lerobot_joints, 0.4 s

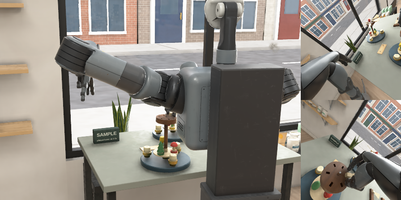R joints 60 29 -62 128 32 -101 79, 453 79 224, 3 2 -100, 97 24 3, 13, tips 17 26 124, 25 66 125, 6 43 74, -13 40 66. L joints 68 130 -67 125 118 -47 -4, 458 439 312, 0 -1 -100, -96 27 0, 96, tips 17 10 123, 29 -103 124, 6 -103 124, -13 -40 66. Torso joints 675. Base. Camera -1096 447 670, 96 -17 -24, -17 -98 1
{"right_j1.pos": 59.5, "right_j2.pos": 29.5, "right_j3.pos": -62.2, "right_j4.pos": 127.9, "right_j5.pos": 31.9, "right_j6.pos": -101.1, "right_j7.pos": 79.0, "right_grip.pos": 13, "right_thumb_x.pos": 16.5, "right_thumb_y.pos": 25.6, "right_thumb_z.pos": 123.7, "right_index_x.pos": 25.2, "right_index_y.pos": 65.7, "right_index_z.pos": 125.3, "right_middle_x.pos": 5.6, "right_middle_y.pos": 43.5, "right_middle_z.pos": 74.2, "right_ring_x.pos": -13.1, "right_ring_y.pos": 40.4, "right_ring_z.pos": 66.1, "left_j1.pos": 68.2, "left_j2.pos": 130.5, "left_j3.pos": -66.8, "left_j4.pos": 125.4, "left_j5.pos": 118.4, "left_j6.pos": -46.8, "left_j7.pos": -4.4, "left_grip.pos": 100, "left_thumb_x.pos": 17.0, "left_thumb_y.pos": 10.1, "left_thumb_z.pos": 122.7, "left_index_x.pos": 28.8, "left_index_y.pos": -103.3, "left_index_z.pos": 124.4, "left_middle_x.pos": 5.6, "left_middle_y.pos": -103.1, "left_middle_z.pos": 124.4, "left_ring_x.pos": -13.1, "left_ring_y.pos": -40.2, "left_ring_z.pos": 66.3, "t1.pos": 674.8, "forward.pos": 0.0, "left.pos": 0.0, "turn_left.pos": 0.0}

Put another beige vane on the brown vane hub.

{"right_j1.pos": 61.3, "right_j2.pos": 30.1, "right_j3.pos": -56.5, "right_j4.pos": 128.7, "right_j5.pos": 36.5, "right_j6.pos": -104.7, "right_j7.pos": 77.4, "right_grip.pos": 18, "right_thumb_x.pos": 16.5, "right_thumb_y.pos": 23.0, "right_thumb_z.pos": 123.7, "right_index_x.pos": 25.2, "right_index_y.pos": 68.7, "right_index_z.pos": 125.3, "right_middle_x.pos": 5.6, "right_middle_y.pos": 43.5, "right_middle_z.pos": 74.3, "right_ring_x.pos": -13.2, "right_ring_y.pos": 40.4, "right_ring_z.pos": 66.3, "left_j1.pos": 68.2, "left_j2.pos": 130.4, "left_j3.pos": -66.7, "left_j4.pos": 125.4, "left_j5.pos": 118.3, "left_j6.pos": -46.8, "left_j7.pos": -4.3, "left_grip.pos": 100, "left_thumb_x.pos": 17.0, "left_thumb_y.pos": 10.2, "left_thumb_z.pos": 123.2, "left_index_x.pos": 29.2, "left_index_y.pos": -103.3, "left_index_z.pos": 124.4, "left_middle_x.pos": 5.6, "left_middle_y.pos": -103.3, "left_middle_z.pos": 124.4, "left_ring_x.pos": -13.4, "left_ring_y.pos": -41.0, "left_ring_z.pos": 65.5, "t1.pos": 674.8, "forward.pos": 0.0, "left.pos": 0.0, "turn_left.pos": 0.0}
